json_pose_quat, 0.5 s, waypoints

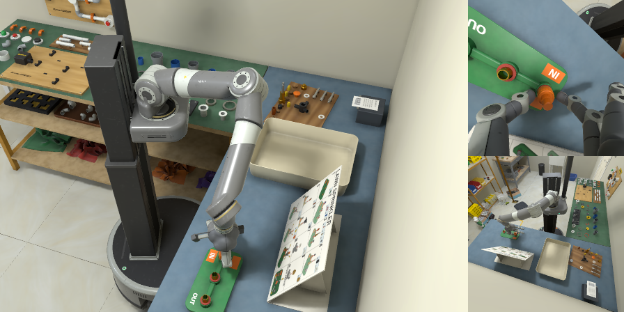R 302 -483 60, -2 12 -99, -18 98 12, 40, tips 0 -33 176, 30 117 163, 0 31 178, -30 114 166. Base. Camera 338 -1371 1413, 0 70 -71, 100 -1 0
{"arm": {"position": [0.302, -0.483, 0.060], "rotation": [0.006, 0.093, -0.994, -0.060], "gripper": 0.040, "thumb": [0.000, -0.033, 0.176], "index": [0.030, 0.117, 0.163], "middle": [0.000, 0.031, 0.178], "ring": [-0.030, 0.114, 0.166]}, "base": [0.000, 0.000, 0.000]}

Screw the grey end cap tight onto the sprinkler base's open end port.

{"arm": {"position": [0.303, -0.482, 0.094], "rotation": [0.007, 0.097, -0.993, -0.060], "index": [0.030, 0.125, 0.156], "middle": [0.000, 0.030, 0.178], "ring": [-0.030, 0.122, 0.160]}}
